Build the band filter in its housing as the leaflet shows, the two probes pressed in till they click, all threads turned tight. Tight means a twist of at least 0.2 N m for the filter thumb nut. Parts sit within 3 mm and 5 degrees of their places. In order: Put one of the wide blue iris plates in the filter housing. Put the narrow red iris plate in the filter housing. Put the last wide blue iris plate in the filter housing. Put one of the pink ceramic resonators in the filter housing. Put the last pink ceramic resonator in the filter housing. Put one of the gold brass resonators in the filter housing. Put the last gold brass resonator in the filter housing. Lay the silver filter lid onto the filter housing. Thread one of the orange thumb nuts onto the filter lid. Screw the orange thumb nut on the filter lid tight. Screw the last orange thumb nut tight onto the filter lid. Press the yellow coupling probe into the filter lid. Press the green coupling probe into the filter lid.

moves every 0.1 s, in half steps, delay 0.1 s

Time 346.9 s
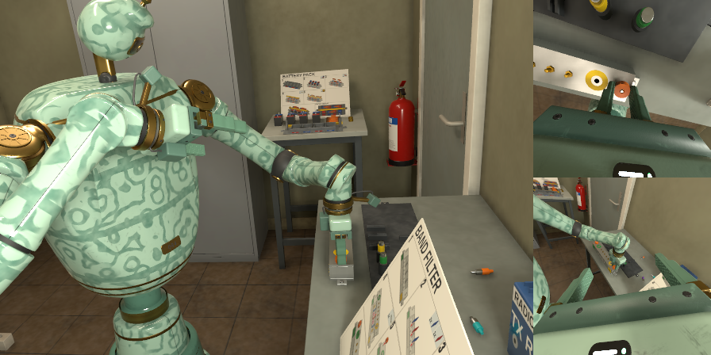C519 R476546441571536561571457443110e393571372 L531641489500600501489501401026e504599554

hold
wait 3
L498500504500502500515
hold
hold
hold
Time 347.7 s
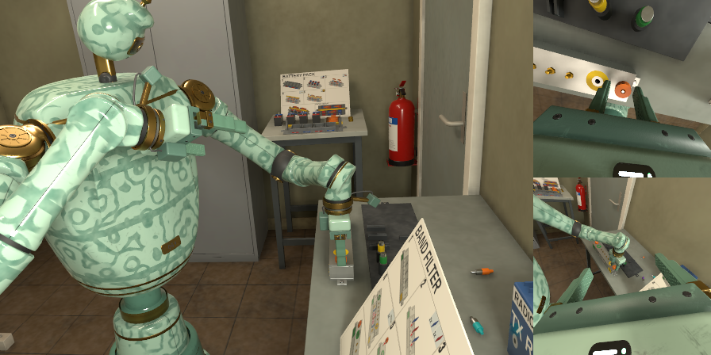C519 R476546441571536561571457443110e393571372 L531641489500600501488501401041e504599555

L500486500
L500466502500498498500
L508460504500494490500
L520472507499488480500
L528488509499484474500e492508510
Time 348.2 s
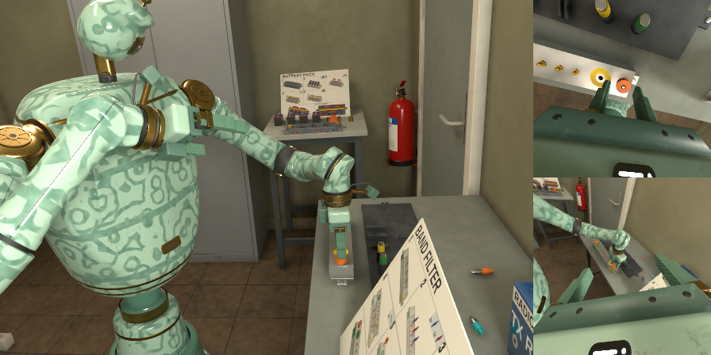C519 R476546441571536561571457443110e393571372 L533635490506600501491502400041e506596556

L529494511499484472500
L529496511499484470500
L529496511501484470500
L529498511503484470500
L529498511503484470500
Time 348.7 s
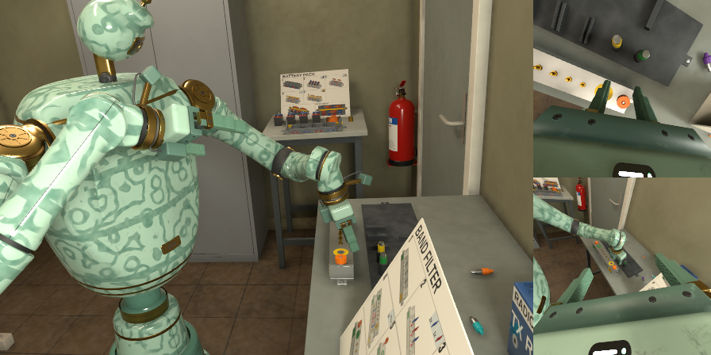C519 R476546441571536561571457443110e393571372 L540634492530595503505501400041e504598558

L528498511503482472500
L527496513505482472500
L529496513507484470500
L529496511507484470500
L528498511507484470500
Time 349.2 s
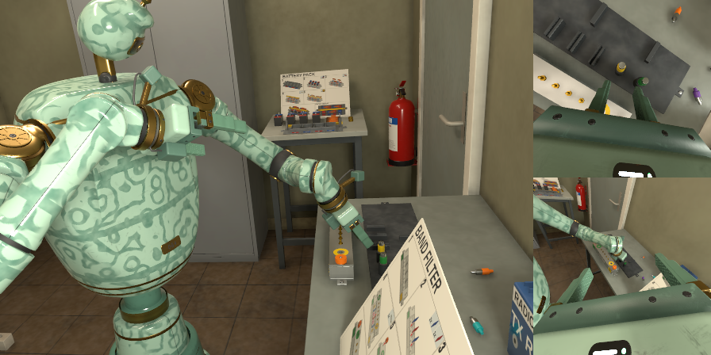C519 R476546441571536561571457443110e393571372 L548633495553583514521502402041e502600558

L528498511509484472500
L524498511509486478500
L516498509507490484500
L510498504502494490500
hold
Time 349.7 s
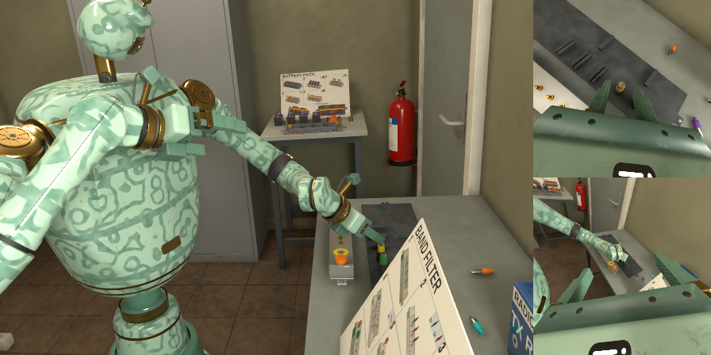C519 R476546441571536561571457443110e393571372 L555633498568568527535503406041e502601554

L500498500500500498500
hold
hold
hold
L508518504500500500492
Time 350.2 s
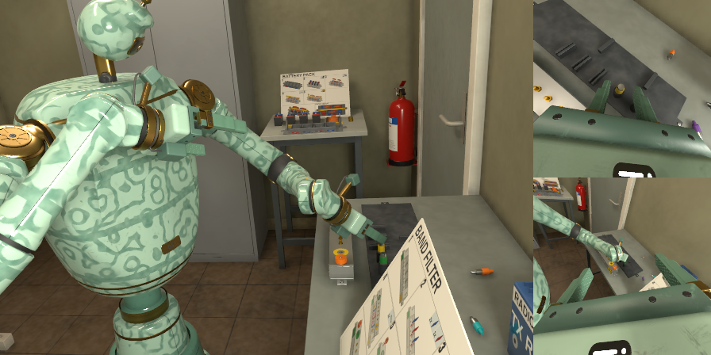C519 R476546441571536561571457443110e393571372 L556632498569566528536502407041e502601553

L516534509
L520538511500500502500
L518534509
L510522504
hold
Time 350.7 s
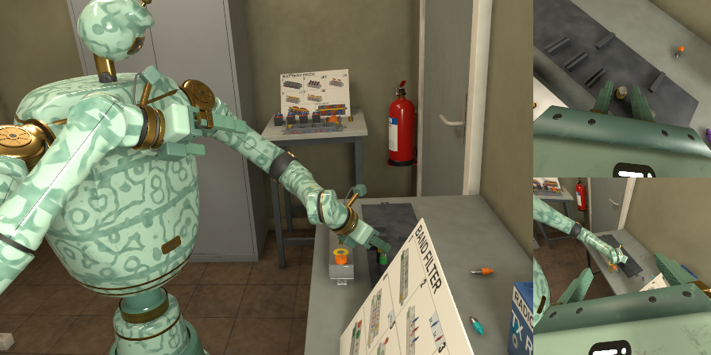C519 R476546441571536561571457443110e393571372 L560641500569567528536503407033e503600555

hold
hold
hold
L500498500500500500468
hold
hold
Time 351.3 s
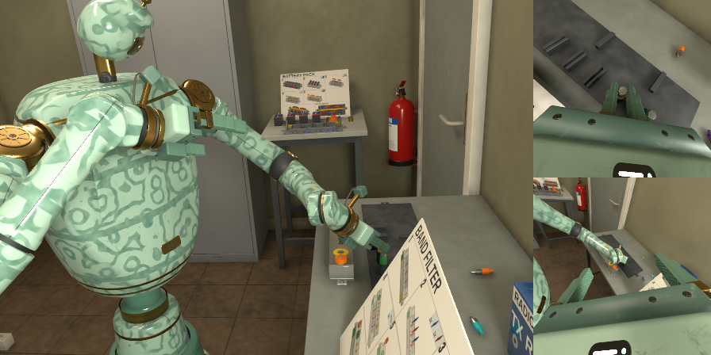C519 R476546441571536561571457443110e393571372 L560641500569567528536502407016e503600555

hold
L498488500
L498466500
L492450500500504500500
L476448499502514500500
L460462498502524500500
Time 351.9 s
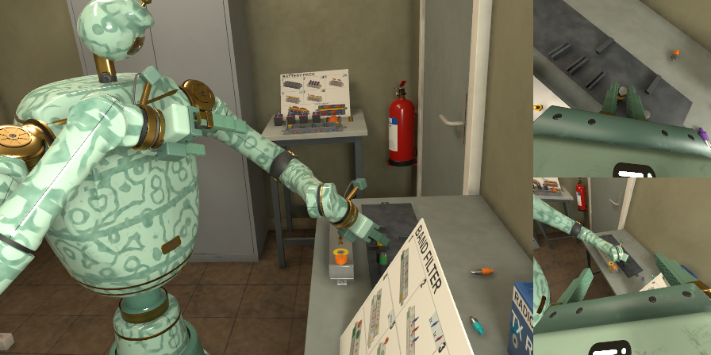C519 R476546441571536561571457443110e393571372 L559635500569567527534502406016e503599555

L450484500500530500500
L444500499500532500500
L442506499500534500500
L444506499500534500500
L446504497500532500500
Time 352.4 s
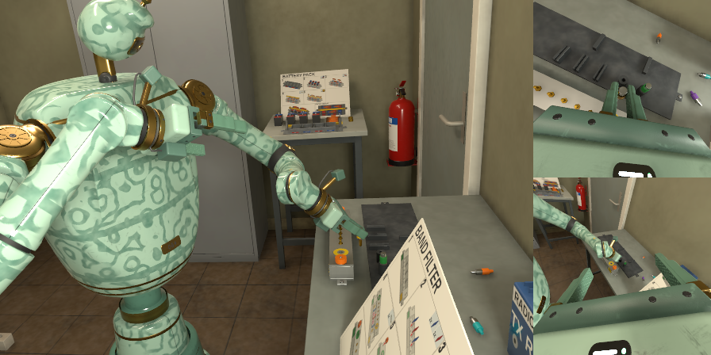C519 R476546441571536561571457443110e393571372 L546631500574567507507503400016e502597568

L452504498500528502500
L466504498498520502500
L480502501498512500500
L490500502500506500500
hold
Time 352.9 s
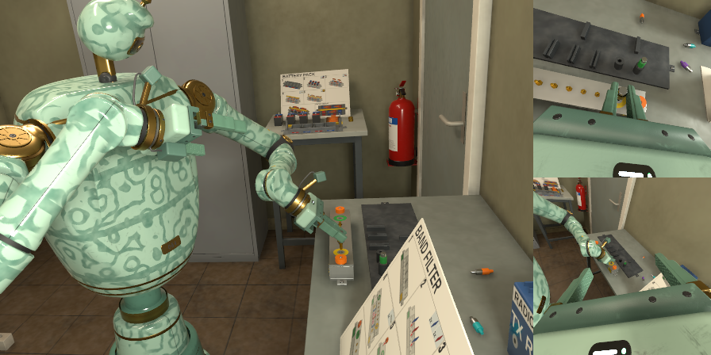C519 R476546441571536561571457443110e393571372 L535632500573567490485502401016e501593578

hold
hold
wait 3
L502510498
L504520498502500502500
L502524500
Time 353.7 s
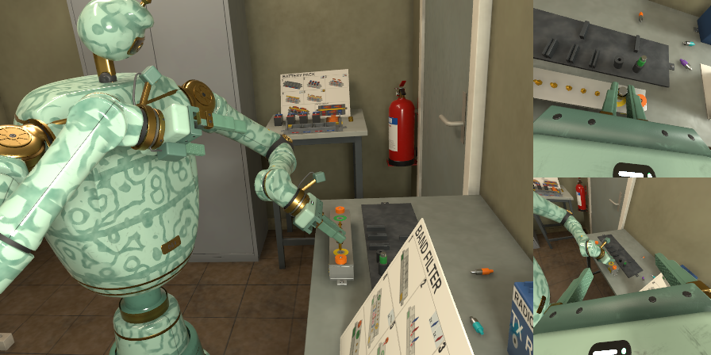C519 R476546441571536561571457443110e393571372 L535633499573568490484502401016e501593577

L500524500
L500524500
L504528500
L506526500
L508528500
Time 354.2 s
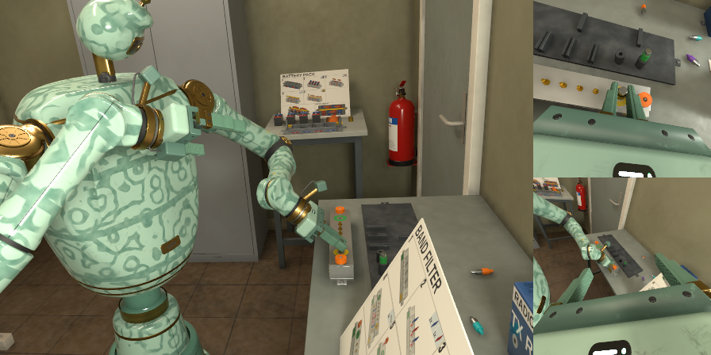C519 R476545441571536561571457444110e393571372 L535638499573568490484503401016e500594577

L508522500
hold
hold
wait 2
L504508500500500502500
L500498502500500500500
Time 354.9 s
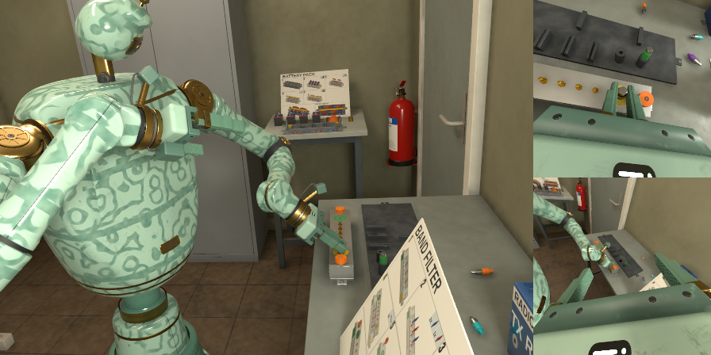C519 R475546441571536561570457443110e393571372 L535639499573567490484503401016e500594577

L500496502
hold
hold
hold
hold
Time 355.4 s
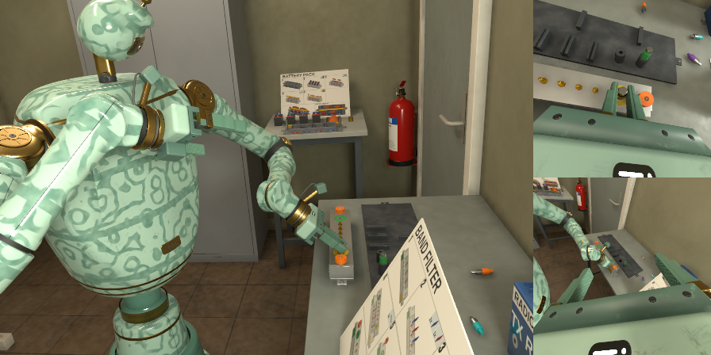C519 R476546441571536561571457443110e393571372 L535639499573568490484502401016e500594577

L500496500500500500517
hold
L498498502
hold
L498490500
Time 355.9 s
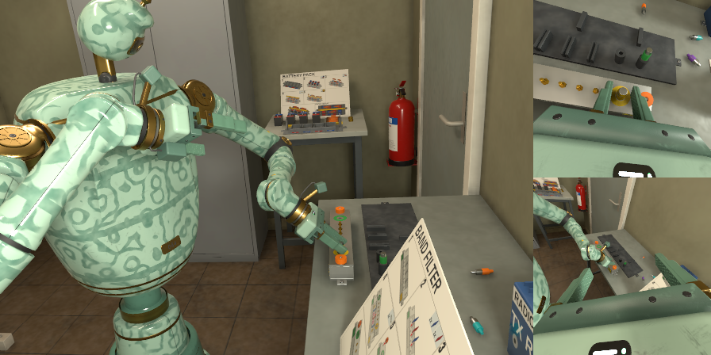C519 R476546441571536561571457443110e393571372 L535639500573568490484502401033e500594577

L498468500e510490498
L513458489
L539464472
L560480457
L570498449
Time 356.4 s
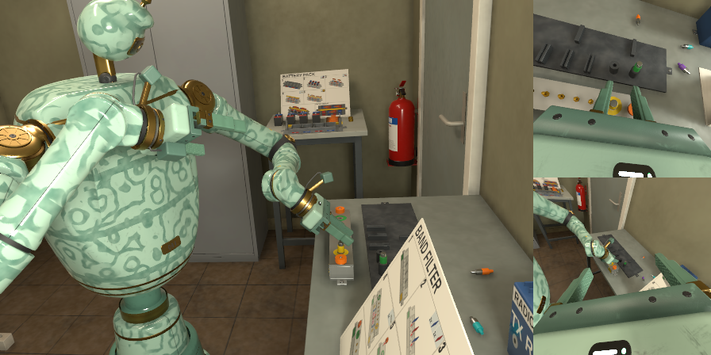C519 R476546441571536561571457443110e393571372 L541631495573568490484502401033e503592575

L564508455
L546508468
L525504481
L510500492
hold
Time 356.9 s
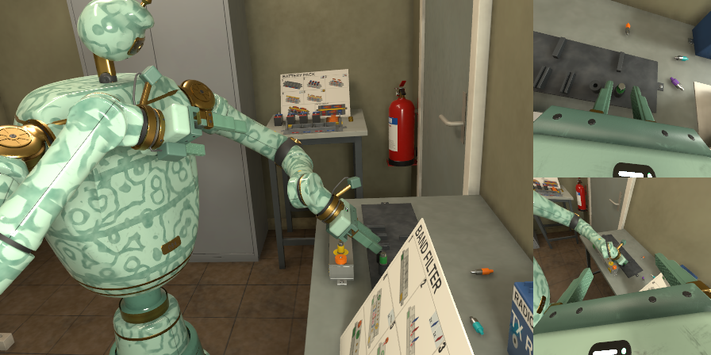C519 R476546441571536561571457443110e393571372 L554633486573568490484503401033e507592564

hold
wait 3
L510516500
L518534499498498500500
L520540497
L518536497500500498500
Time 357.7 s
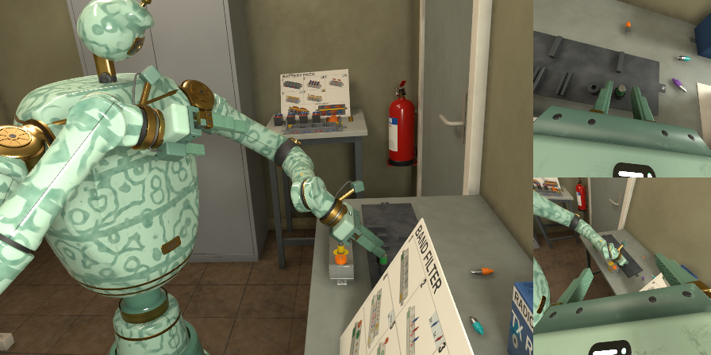C519 R476546441571536561571457443110e393571372 L556636486573568490485502401033e507593563

L512520499
hold
hold
hold
hold
L498500500500500500468
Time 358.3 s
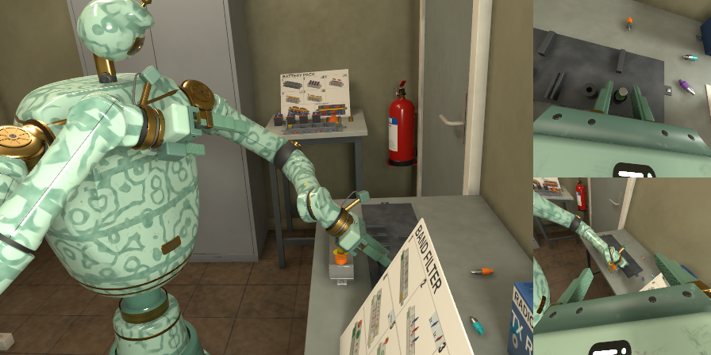C519 R476546441571536561571457443110e393571372 L558641485573567490485502401033e507594562

hold
hold
hold
L500486500
L500466500
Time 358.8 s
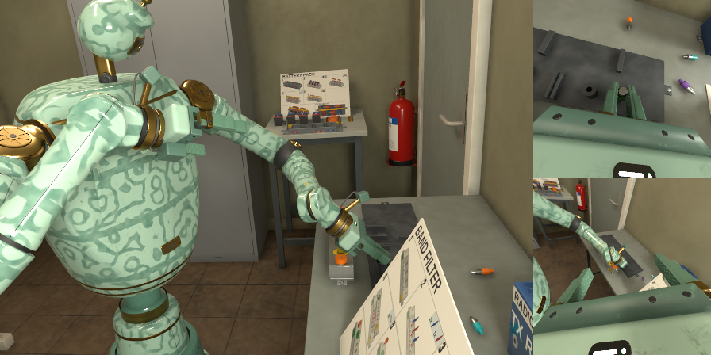C519 R476546441571536561571457443110e393571372 L558641485573567490485502401016e507594562

L495452514500496500500
L490446536500492500500
L485458561500486500500
L478482583500480500500
L475498597500476500500
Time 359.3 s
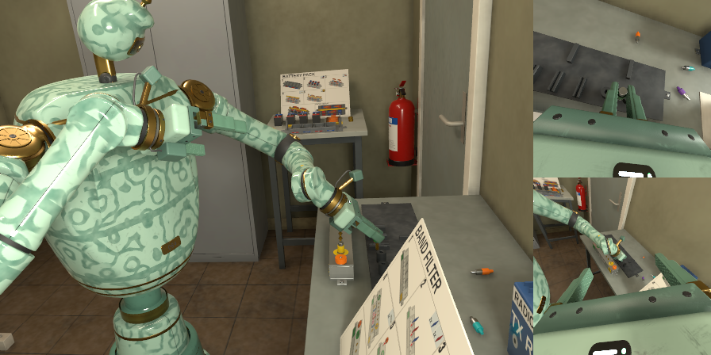C519 R476546441571536561571457443110e393571372 L556630495574567495492502400016e507591568

L475502603500476500500
L475504601500476500500
L473504603502476500500
L473504603502474500500
L473504603502474500500
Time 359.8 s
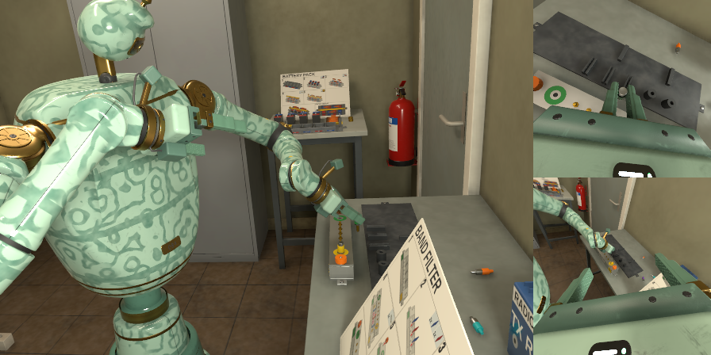C519 R476546441571536561571457443110e393571372 L549631522573567511514502401016e501585586

L473504601502476500500
L475504597500476500500
L480502583500480500500
L485502561502486500500
L490502536502490500500
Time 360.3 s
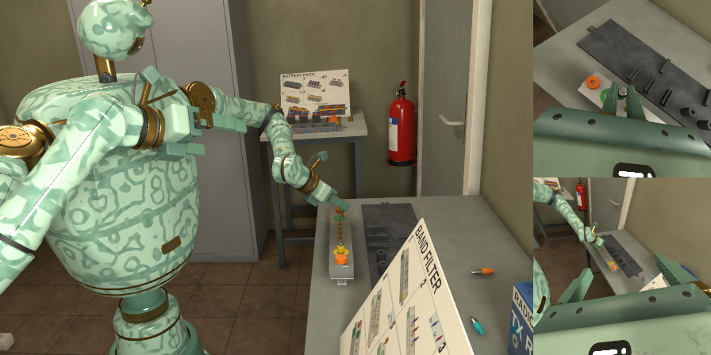C519 R476546441571536561571457443110e393571372 L543631547570566526533502406016e496573600

L495500516
hold
hold
hold
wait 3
L498510500498500502500
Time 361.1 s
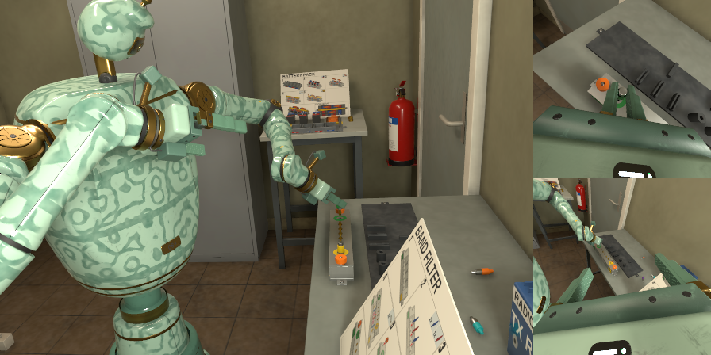C519 R476546441571536561571457443110e393571372 L543631550569566529536502407015e496570602

L498520500498500504500
L500526500
L500526500
L500524502
L502526502
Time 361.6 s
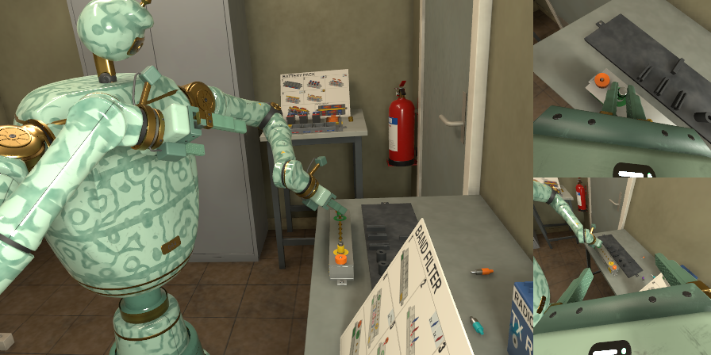C519 R476546441571536561571457443110e393571372 L542637550568567528536502407015e495572601

L504524502498500502500
L506528504
L506524504
hold
hold
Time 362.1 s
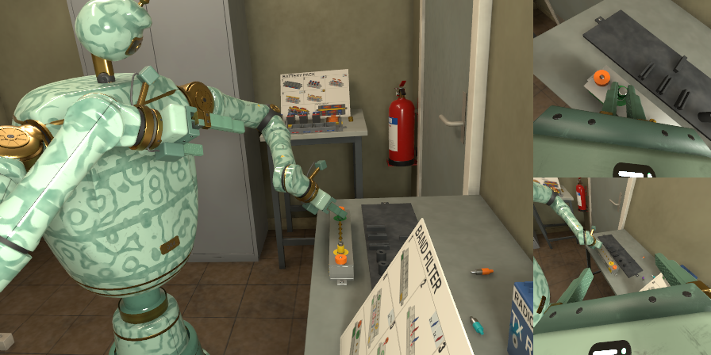C519 R475546441571536561570457443110e393571372 L542639550569567528536502407016e495574601

hold
hold
L502508502500500502500
L500498502500500500500
L498496502
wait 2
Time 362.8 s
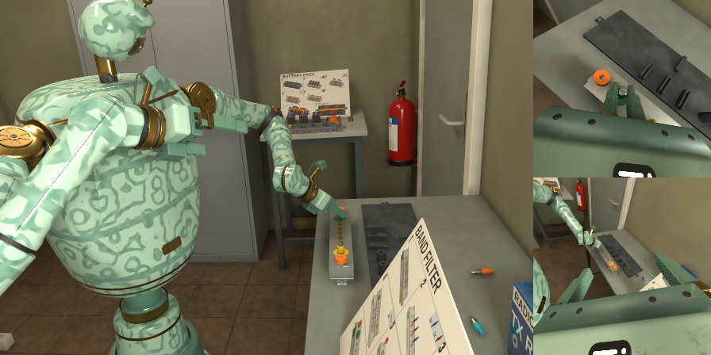C519 R476546441571536561571457443110e393571372 L542639550569567527536502407015e495574601

L500496502500500500517
hold
hold
hold
L498488498
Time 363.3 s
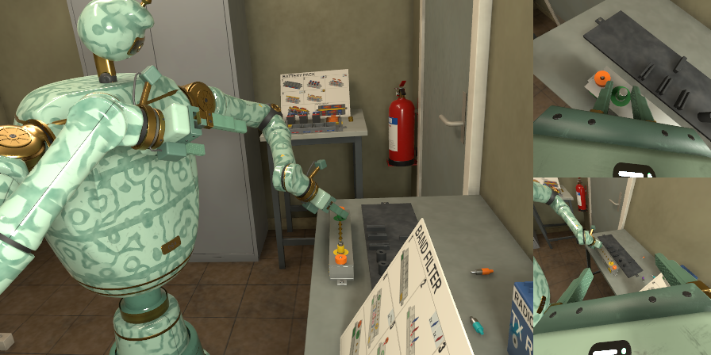C519 R476546441571536561571457443110e393571372 L542639550569567527536502407032e495573601

L498466498
L500442500
L500420500
L500420498
L500436500
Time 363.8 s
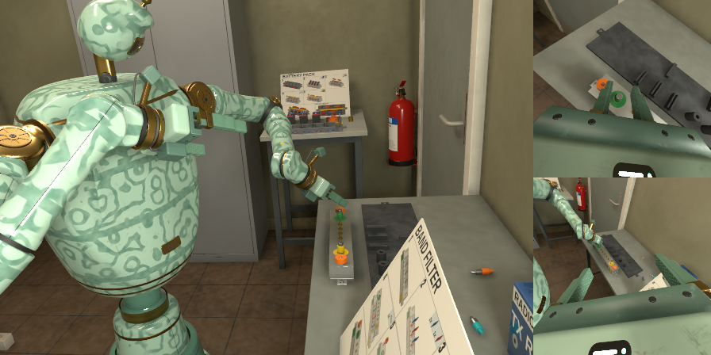C519 R476546441571536561571457443110e393571372 L542627550569567527536501407032e496566603

L500462500
L500484500
hold
hold
hold
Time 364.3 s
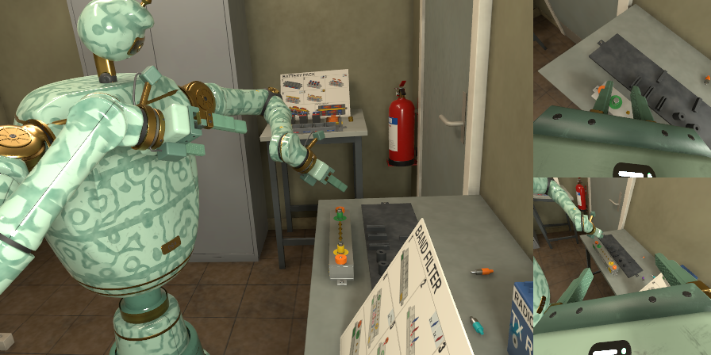C519 R476546441571536561571457443110e393571372 L543618550569567527536501407032e496561604

hold
hold
hold
hold
hold
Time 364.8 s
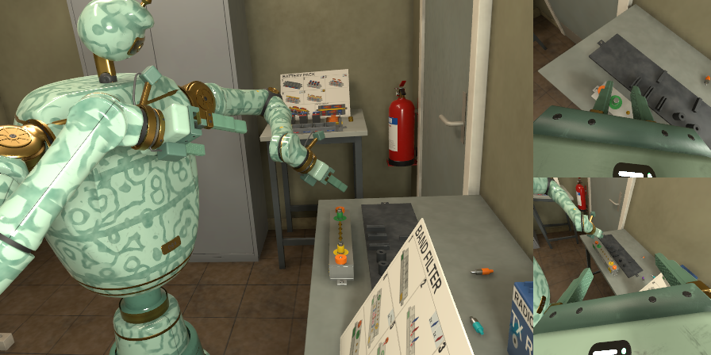C519 R476546441571536561571457443110e393571372 L543618550569567527536501407032e496562604

hold
hold
hold
hold
hold
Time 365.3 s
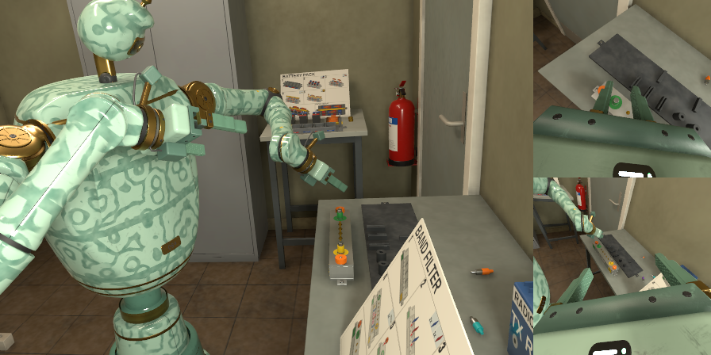C519 R476546441571536561571457443110e393571372 L543618550569567527536501407032e496562604

done
